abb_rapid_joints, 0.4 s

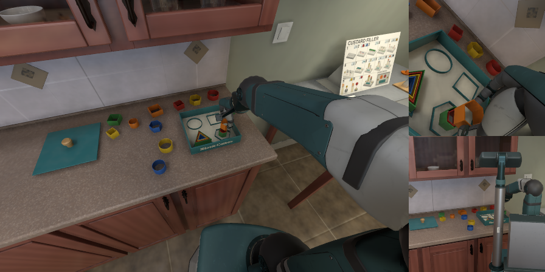R joints -18 -10 124 30 -6, 463 147 988, 2 -5 -100, 92 39 0, 22, tips 15 20 124, 15 71 125, 7 43 71. Torso joints 478. Base. Head 6 50. Camera 17 181 1426, 64 7 -76, 11 -99 0
MoveAbsJ [-18.4,-10.4,123.7,29.5,-5.6], vmax, fine, tool0;
g_MoveTo 21.8;
Set_thumb [14.9,20.3,124.2];
Set_index [14.8,70.8,125.3];
Set_middle [6.7,43.4,71.3];
Set_torso [478.1];
Set_base [0.0,0.0,0.0];
Set_head [6.1,49.7];

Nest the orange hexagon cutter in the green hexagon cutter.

MoveAbsJ [-19.5,-10.5,123.8,29.5,-4.8], vmax, fine, tool0;
g_MoveTo 17.7;
Set_thumb [15.1,22.8,123.8];
Set_index [15.0,68.4,124.9];
Set_middle [6.6,43.4,71.7];
Set_base [0.1,0.0,0.0];
